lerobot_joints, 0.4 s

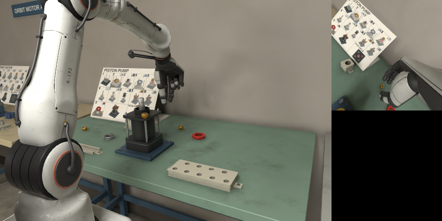R joints -5 16 93 -2 40 -24, 718 100 165, -1 -1 -100, 97 24 -1, 34, tips 21 39 177, 34 94 178, 9 94 178, -14 57 94, -31 56 84. Torso joints 406. Base. Camera -225 -462 432, 82 49 -28, 50 -86 -5
{"j1.pos": -5.2, "j2.pos": 16.0, "j3.pos": 93.2, "j4.pos": -2.0, "j5.pos": 40.3, "j6.pos": -24.4, "grip.pos": 25, "thumb_x.pos": 21.1, "thumb_y.pos": 39.0, "thumb_z.pos": 176.6, "index_x.pos": 33.7, "index_y.pos": 94.2, "index_z.pos": 177.7, "middle_x.pos": 9.1, "middle_y.pos": 94.4, "middle_z.pos": 177.6, "ring_x.pos": -13.7, "ring_y.pos": 57.2, "ring_z.pos": 93.8, "little_x.pos": -30.5, "little_y.pos": 55.5, "little_z.pos": 84.3, "t1.pos": 405.9, "forward.pos": 0.0, "left.pos": 0.0, "turn_left.pos": 0.0}

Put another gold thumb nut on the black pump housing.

{"j1.pos": 0.2, "j2.pos": 25.4, "j3.pos": 83.6, "j4.pos": 15.6, "j5.pos": 48.4, "j6.pos": -60.2, "grip.pos": 25, "thumb_x.pos": 21.3, "thumb_y.pos": 39.2, "thumb_z.pos": 176.8, "index_x.pos": 33.8, "index_y.pos": 94.5, "index_z.pos": 177.7, "middle_x.pos": 9.1, "middle_y.pos": 94.4, "middle_z.pos": 177.6, "ring_x.pos": -13.8, "ring_y.pos": 57.4, "ring_z.pos": 93.2, "little_x.pos": -30.1, "little_y.pos": 55.6, "little_z.pos": 84.1, "t1.pos": 405.9, "forward.pos": -0.2, "left.pos": -0.1, "turn_left.pos": 0.0}
